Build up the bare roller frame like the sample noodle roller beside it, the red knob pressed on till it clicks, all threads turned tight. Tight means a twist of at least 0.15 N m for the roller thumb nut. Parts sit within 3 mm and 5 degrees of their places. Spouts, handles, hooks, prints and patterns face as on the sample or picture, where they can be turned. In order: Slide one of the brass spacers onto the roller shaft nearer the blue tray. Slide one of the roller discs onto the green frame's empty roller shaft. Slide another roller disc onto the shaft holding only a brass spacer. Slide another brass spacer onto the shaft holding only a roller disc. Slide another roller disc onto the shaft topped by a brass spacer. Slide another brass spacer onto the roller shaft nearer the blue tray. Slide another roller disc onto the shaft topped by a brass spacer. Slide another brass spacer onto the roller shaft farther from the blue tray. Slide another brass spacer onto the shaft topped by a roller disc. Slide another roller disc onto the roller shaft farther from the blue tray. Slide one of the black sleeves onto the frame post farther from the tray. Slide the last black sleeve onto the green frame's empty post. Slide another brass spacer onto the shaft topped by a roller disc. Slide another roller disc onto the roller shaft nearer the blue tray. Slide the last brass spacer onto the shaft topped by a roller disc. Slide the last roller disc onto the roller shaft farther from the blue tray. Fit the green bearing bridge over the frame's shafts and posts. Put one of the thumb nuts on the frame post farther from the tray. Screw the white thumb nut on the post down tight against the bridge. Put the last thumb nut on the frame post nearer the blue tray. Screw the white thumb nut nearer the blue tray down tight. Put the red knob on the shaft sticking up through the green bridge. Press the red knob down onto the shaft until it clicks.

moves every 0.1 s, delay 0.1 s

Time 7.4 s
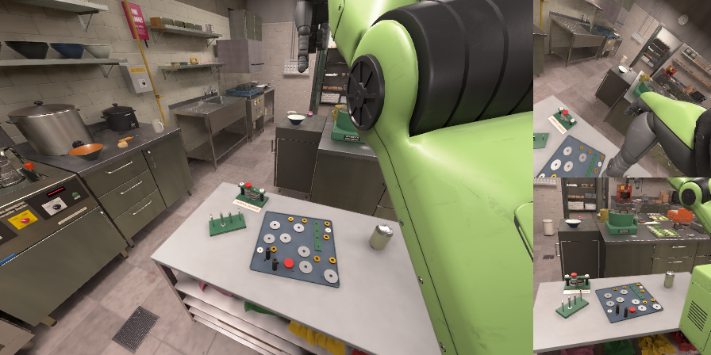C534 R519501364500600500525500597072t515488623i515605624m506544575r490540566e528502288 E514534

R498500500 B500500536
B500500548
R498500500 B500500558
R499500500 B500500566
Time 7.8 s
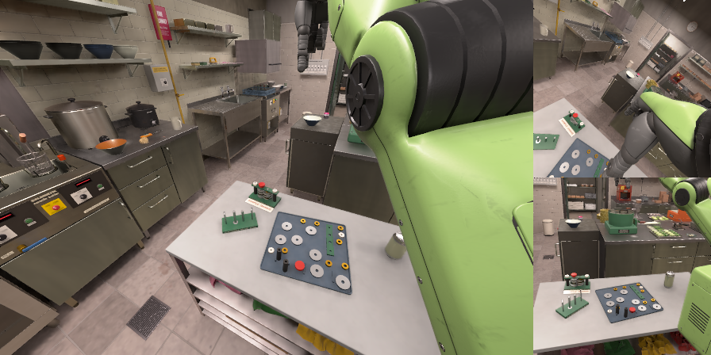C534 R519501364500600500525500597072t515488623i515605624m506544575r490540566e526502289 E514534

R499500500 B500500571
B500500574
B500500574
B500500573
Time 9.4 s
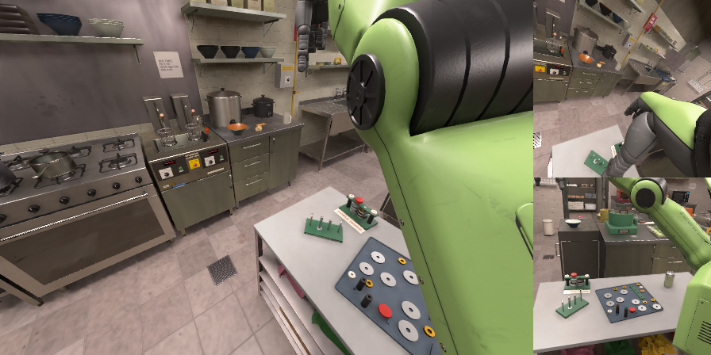C534 R519501365500600500525500597072t515488623i515605624m506544575r490540566e528502288 E514534

hold
E495502
E474508
E443519
E410530
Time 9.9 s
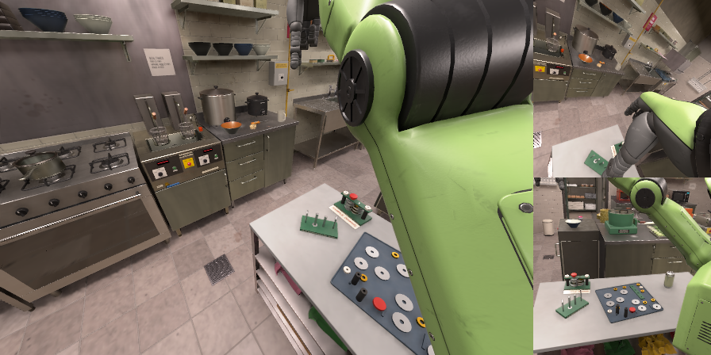C535 R506501366500600500515500599072t515488623i515605624m506544575r490540566e522501291 E509536

E387538
E380540
E391536
E419527
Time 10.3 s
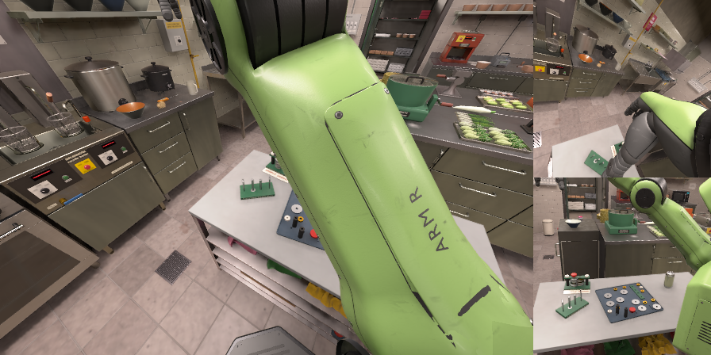C545 R441498355500600500467500594072t515488623i515605624m506544575r490540566e491498296 E481545

hold
hold
hold
hold
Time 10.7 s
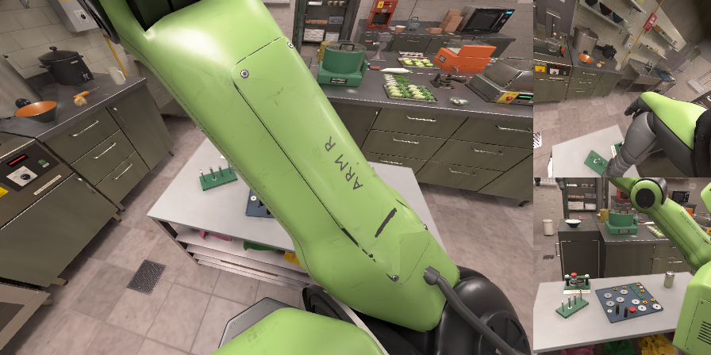C548 R422497345500600500452500588072t515488623i515605624m506544575r490540566e480497295 E472549

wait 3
R500500504500500501500t500506502i500494502
R499501509500500503500t500512501i500489501
R499503516500500505500i500488501
R500506523501500506500t500510499i500489496
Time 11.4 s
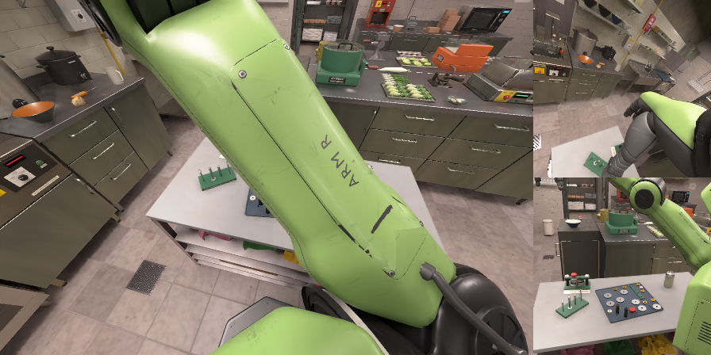C548 R421497348497600501452498588058t515496625i515596626m506544575r490540566e480500299 E472549

R502509527501501507500t500509495i500488489
R503512528501501508500t500512489i500487483
R504515528501501507500t501512484i501489487
R506518528500502507500t501510487i501490493
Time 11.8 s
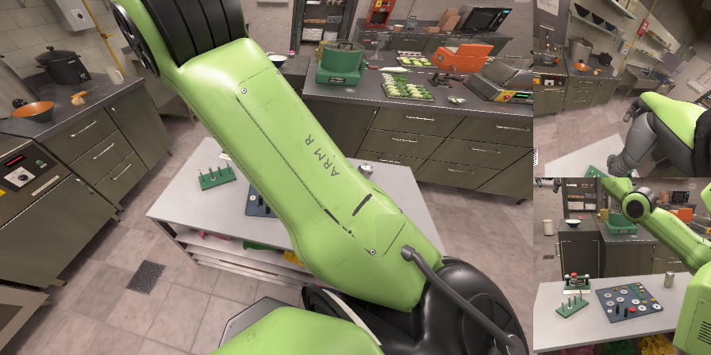C548 R422501360486599502454492588035t516511617i516579611m506544575r490540566e480511309 E472549

R508520527500503506500t501511492i501491498
R509523527500503506500t501509497i501494499
R510526526501503505500t500504499i500496500
R511529525501503505500
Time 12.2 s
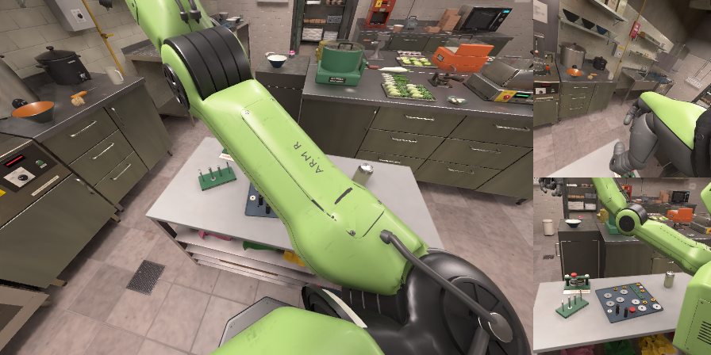C548 R426512373476597503459487590018t517524606i517569607m506544575r490540566e480526318 E472549

R513531523501503504500i500499500
R514534522500504503500t500502500
R516537520500504503500t500501500i500498499m500500499
R517539518500504503500t500504499i501494498m500500497r500500497
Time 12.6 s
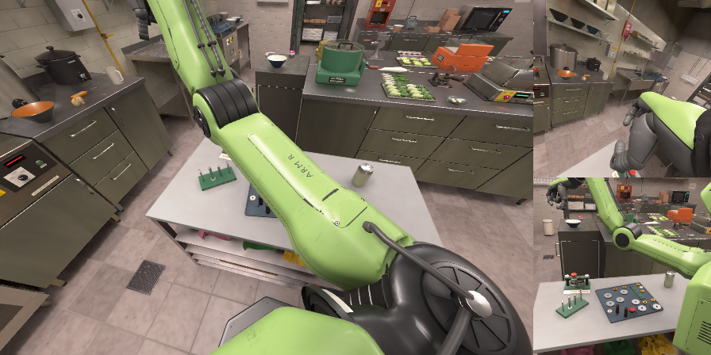C548 R431525382471596505464484592017t517524606i517568608m506544574r490540566e483544324 E472549

R518541516500504502500t500501500i500499500m501500500r500500499
R519542514500504501500i500502501m500500501r500500501
R520545511500504500500
R521547509500504500500r500500501
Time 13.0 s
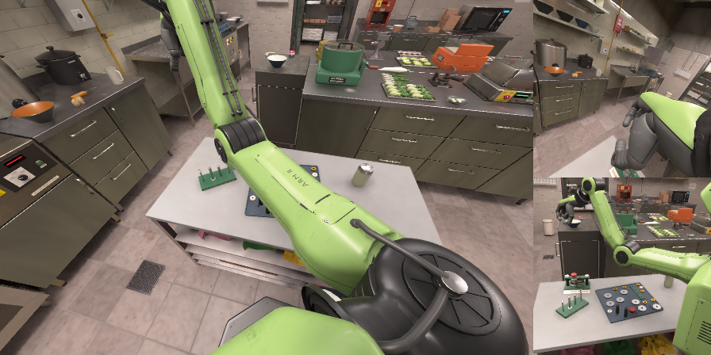C548 R439543388469595507470483594014t517526606i517567608m506544574r490540566e487563327 E472549

R523548506499504500500
R524549503499504499500
R525550500499504498500
R525550497500504498500
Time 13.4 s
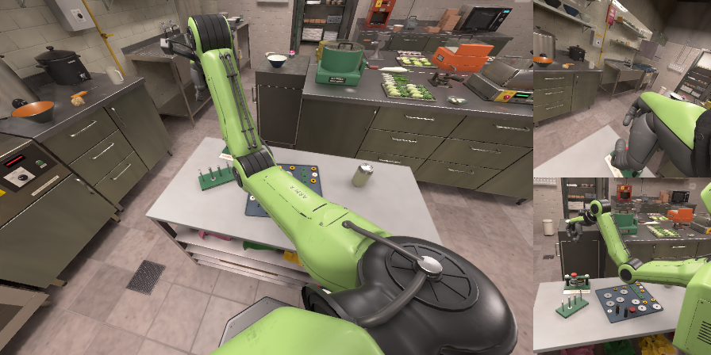C548 R450567390470595509477484596015t517525606i517568608m506544574r490540566e494583325 E472549

R526550493499503497500
R527550490499503496500
R528550487499503496500
R529551484499503496500
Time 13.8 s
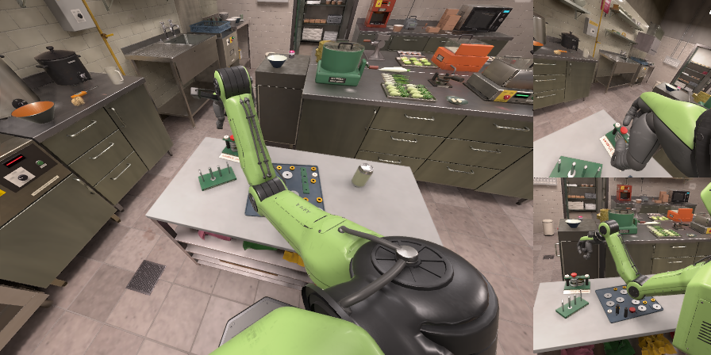C548 R460587387474596510480485597015t517525606i517568608m506544574r490540566e504602317 E472549

R529550480498502495500
R530548477498502495500
R530546473498501495500
R530545470498501494500
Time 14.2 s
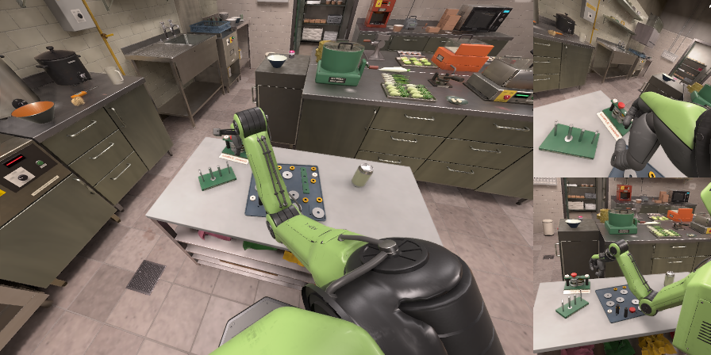C548 R474608378481598508483488598015t517525606i517568608m506544574r490540566e517619305 E472549

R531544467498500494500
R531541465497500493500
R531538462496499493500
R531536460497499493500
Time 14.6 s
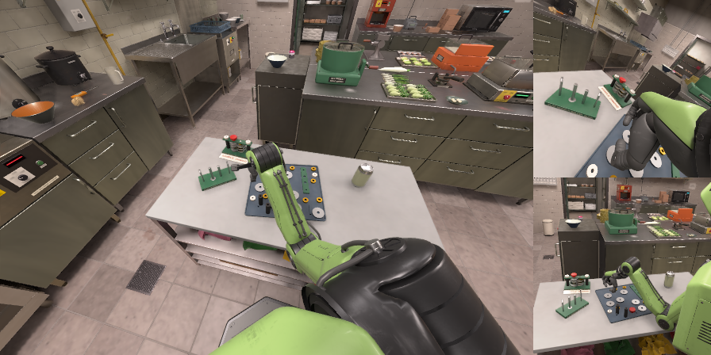C548 R487627363490599505482493598015t517525606i517568608m506544574r490540566e531630289 E472549

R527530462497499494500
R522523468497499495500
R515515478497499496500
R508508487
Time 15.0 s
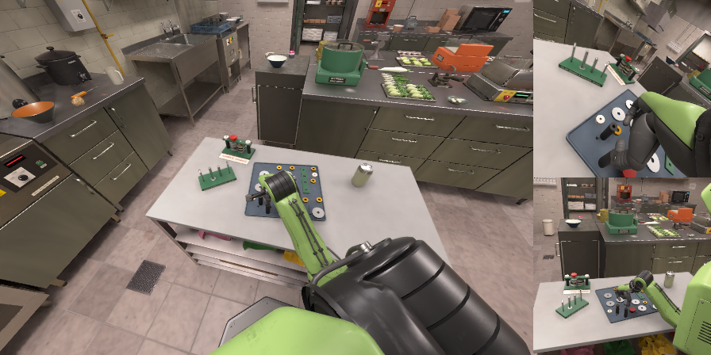C548 R499639347499600501480499598015t517525606i517568608m506544574r490540566e543633275 E472549

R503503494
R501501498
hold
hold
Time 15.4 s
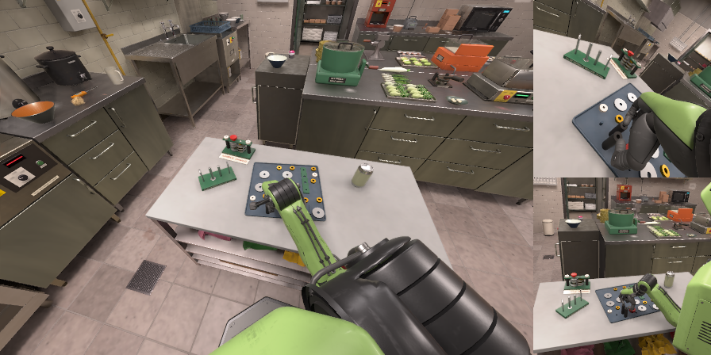C548 R501641345500600500480500598015t517525606i517568608m506544574r490540566e544634274 E472549

R501495503500501499500
R503489507500502499500t500497500i499503500
R508490518499506498500
R513494531499510497500t500498500
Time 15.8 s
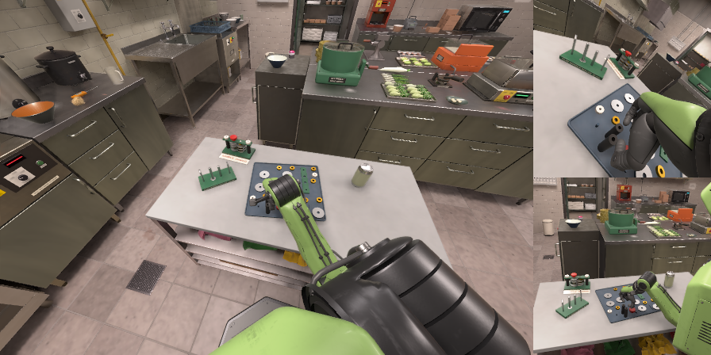C548 R502637349501600500484501599018t517523606i517570608m506544574r490540566e544632279 E472549

R519500544498513496500
R523505552498514495500
R525508557498513495500
R527510559497511495500
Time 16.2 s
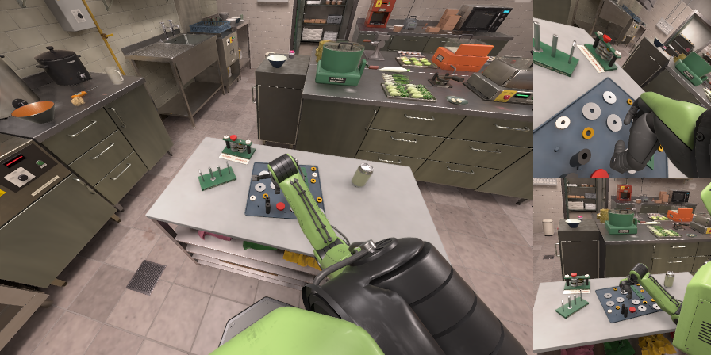C548 R512639370507600495504505600019t517523606i517571608m506544574r490540566e546625296 E472549

R527512559497509495500
R527514557498506496500
R524515550498502496500
R520514542498500497500
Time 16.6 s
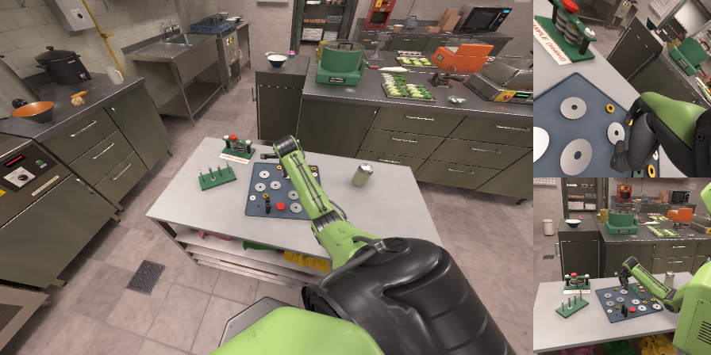C548 R523645394513598488514510599019t517523606i517571608m506544574r490540566e543616311 E472549

R514513530499498498500
R510512519
R506509510501498499500
R503506504
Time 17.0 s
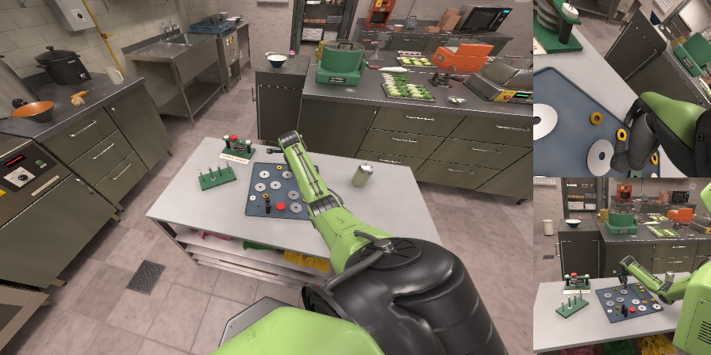C548 R527650403516598487512511599019t517523606i517571608m506544574r490540566e541611316 E472549

hold
hold
hold
R500501500500498499500
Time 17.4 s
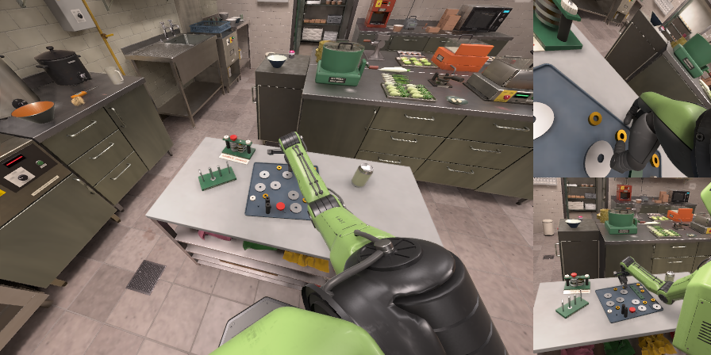C548 R527651404516598488512510599019t517523606i517571608m506544574r490540566e541611316 E472549

R500503500500496498500
R500504499500496498500
R500504499500495498500
R501504499500495497500
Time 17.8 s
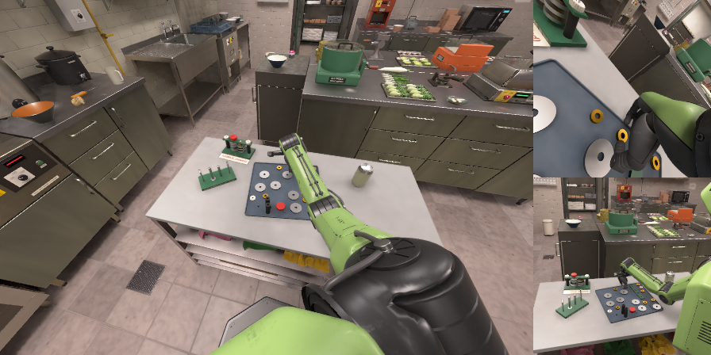C548 R528652404520597489506510599019t517523606i517571608m506544574r490540566e542612316 E472549

R501505499499495497500
R501505500500495497500
R501504499500495497500
R502504496500496498500
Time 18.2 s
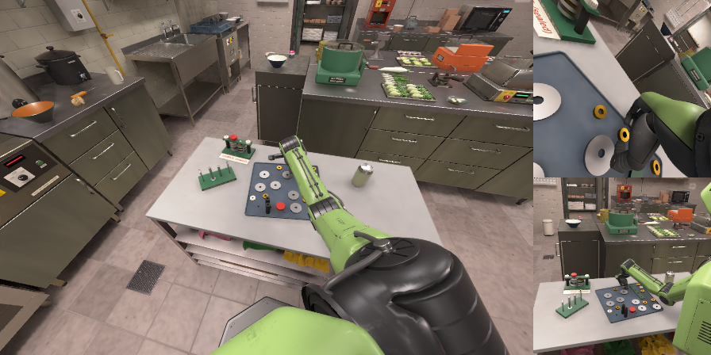C548 R529655403525596490498511599019t517523606i517571608m506544574r490540566e542612315 E472549

R503503494500498498500
R505502491500501499500
R506501489500503500500
R506501489500504500500
